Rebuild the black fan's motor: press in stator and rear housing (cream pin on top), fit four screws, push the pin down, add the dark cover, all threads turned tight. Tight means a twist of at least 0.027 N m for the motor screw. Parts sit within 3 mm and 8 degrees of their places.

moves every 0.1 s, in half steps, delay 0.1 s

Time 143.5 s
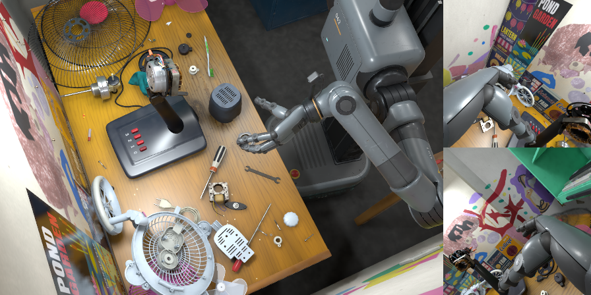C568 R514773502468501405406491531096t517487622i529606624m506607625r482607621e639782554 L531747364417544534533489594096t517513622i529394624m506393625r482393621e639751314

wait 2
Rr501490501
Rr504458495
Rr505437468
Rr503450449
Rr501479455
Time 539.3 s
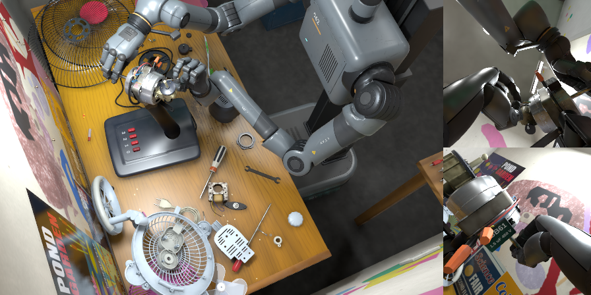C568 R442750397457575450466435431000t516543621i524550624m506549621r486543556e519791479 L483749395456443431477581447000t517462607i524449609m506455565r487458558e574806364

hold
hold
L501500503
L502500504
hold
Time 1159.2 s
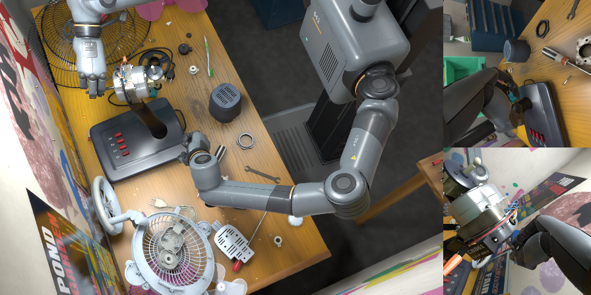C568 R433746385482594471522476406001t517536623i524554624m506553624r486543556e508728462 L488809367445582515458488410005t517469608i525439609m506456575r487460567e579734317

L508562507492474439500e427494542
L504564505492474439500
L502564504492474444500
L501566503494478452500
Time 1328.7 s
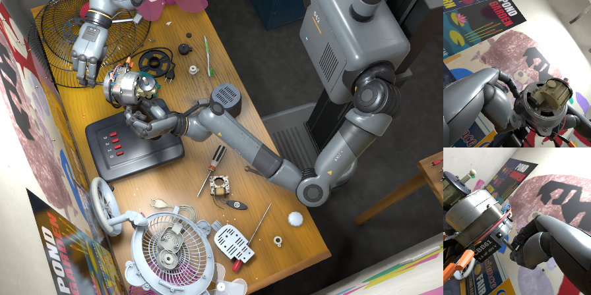C568 R428746392478586453480450416002t517537623i524556625m506555624r486543556e504738495 L452755378419467547537533587007t517472608i525439609m506457570r487460562e576789336

L502500501502500501500i500504500m500499505r500500505
L502498501509494494500t500495500i500505500m500500503
L501498503516488486500t500495500i500505500
L501498503513488487500i500505500
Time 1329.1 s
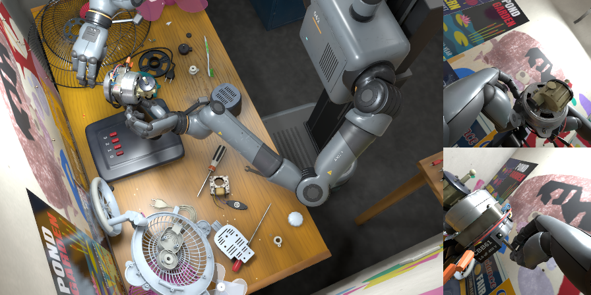C568 R428746392478586454480450416002t517537623i524556625m506555624r486543556e504738495 L452755378415468542535526590001t517468608i525444609m506456575r487460567e576790337

R502500501 L498498503505492491500t500497500i499505500
L496498502499496495500t500496500i499505500
L496498502498498496500t500496500i500501499
L496498502t500496500
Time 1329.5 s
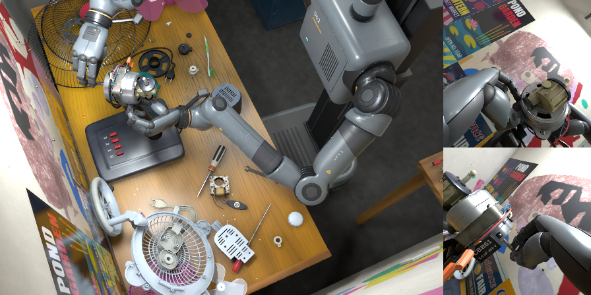C568 R428746392478586454480450416002t517537623i524556625m506555624r486543556e504738496 L452755378412472538532523592000t517464608i524447610m506456575r487460567e575789337

L496498502496500500500t501498499i500504498
R501500498 L496496500479502504500t501493496i499511494m500500498r500500498
L495496497460504508500t502487493i499516489m500500497r500500497
L497496498450506509500t503484492i499517488m500500497r500500497e508468467
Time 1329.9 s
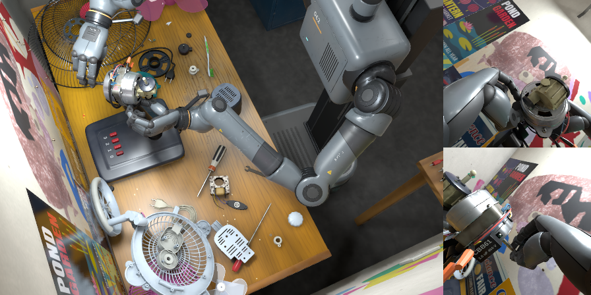C568 R428746393478586454480450416002t517537623i524556625m506555624r486543556e504738496 L452755378413475543532536587000t517464607i524447610m506456573r487460565e576787335

L497496498448508508500m500500497r500500497
L496494500448508508500m500500497r500500497
L496494500453506509500t503484491m500500497r500500497
L496496502468504506500m500500497r500500497
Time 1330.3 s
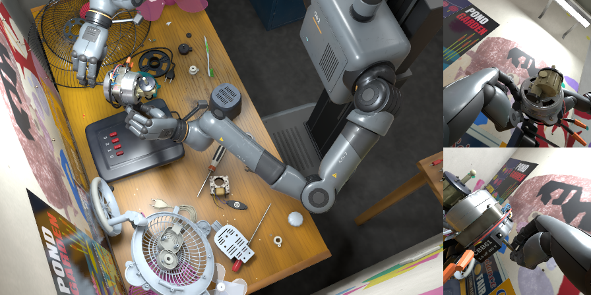C568 R428746392478586454480450416002t517537623i524556625m506555624r486543556e504738496 L452755378417487554533567567000t517465608i524448609m506456569r487460561e578781328

hold
Lm500500497r500499497
hold
Lt501487493i499512492
Lt501495498i500504498m500500501r500501501
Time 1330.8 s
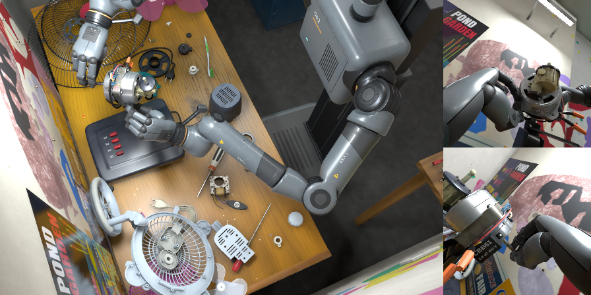C568 R428746392478586454480450416002t517537623i524556625m506555624r486543556e504738495 L452755378417489555533570563000t518465608i524448609m506456565r487459557e578780328

L497498505502500501500t500501500i500499500m500500502r500501502
L500500504524502498500t500502500
L500502504551506496500t500503500i500497500
L501504505563506496500t500503500i500497500
Rt502517494 L501506505559504499500t500506500i501492500m500500501r500500501e490536536
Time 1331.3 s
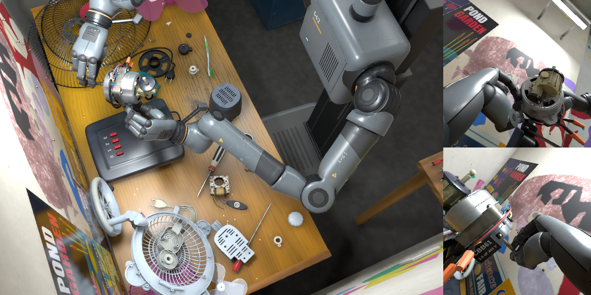C568 R428746392478586454480450416002t517537623i524556625m506555624r486543556e504738496 L452755378418477553536552577000t518466607i525446609m506456567r487460559e577786333

L501504503538502500500t500506501m500500504r500500504
L500500500514500499500t499503500m500500506r500500505
Lt499499500m500500505r500500505
R501500498 L501500498t500497500m500500503
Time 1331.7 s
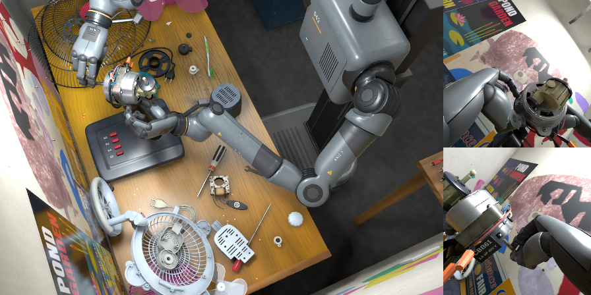C568 R428746392478586453480450416002t516537623i524556625m506555624r486543556e504738496 L452755378419466547537533587007t517471608i525439609m506456572r487460564e576789336

L501500498501500498500t500498500i500503500m500500502r500500502
L502500501510494492500t500495500i499505500
L502500504517488487500i500505500r500500501
R502500501 L500500504512488488500t500496500i499505500
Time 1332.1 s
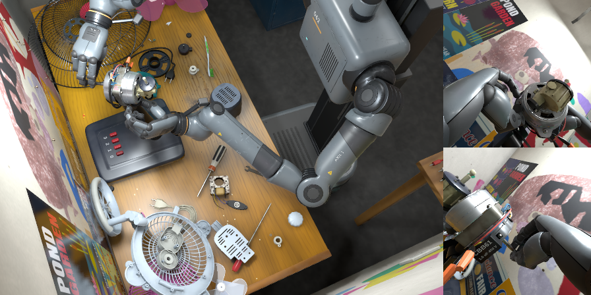C568 R428746392478586454480450416002t516537623i524556625m506555624r486543556e504738495 L452755378416467543536527589002t517468608i525443609m506456575r487460566e576789337

L498498503502494492500t500497500i499505500
R500500500 L497498501499496495500t500497501i500505500
L497498501499496495500t500497500i500500499
Lt500499499i500503498
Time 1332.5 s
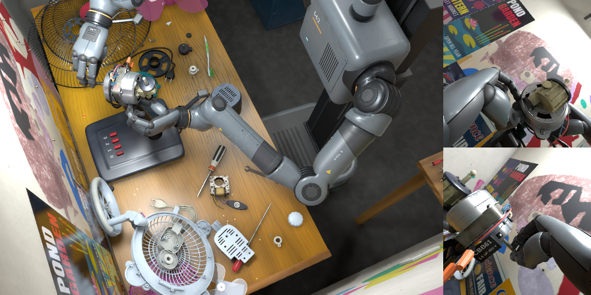C568 R428746393478586454480450416002t516537623i524556625m506555624r486543556e504738495 L452755378412471538532523592000t517464608i524447610m506456575r487460567e575789337

L495498501496500500500t501493496i499509494m500500498r500500498
L497498498479502504500t502487493i499515490m500500497r500500497
L497496498460506508500t503485492i499516489m500500497r500500497
L497496498450508509500t503484492i499516489m500500497r500500497
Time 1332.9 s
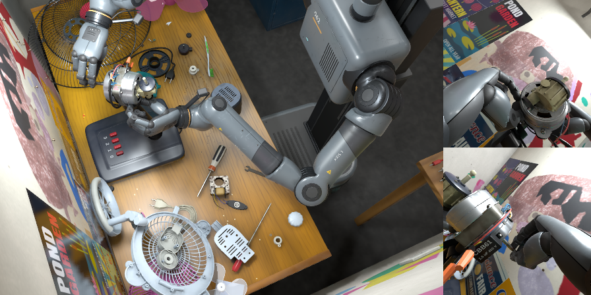C568 R428746392478586454480450416002t516537623i524556625m506555624r486543556e504738495 L452755378412475541532532589000t517464607i524447609m506456572r487460564e576787334

L497496498449508511500m500500497r500500497
L496494500449506511500m500500497r500500497
L496494500453506509500m500500497r500500497
L496496502469504505500
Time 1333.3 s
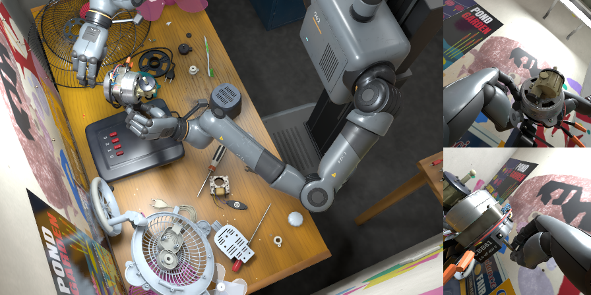C568 R428746392478586454480450416002t516537623i524556625m506555624r486543556e504738495 L452755378416485553533564569000t518465608i524448609m506456569r487460561e578782329

L496498502487502502500t502483491m500500497r500499497
hold
hold
L498498503497500501500t501487493i499512492m500500499r500499499
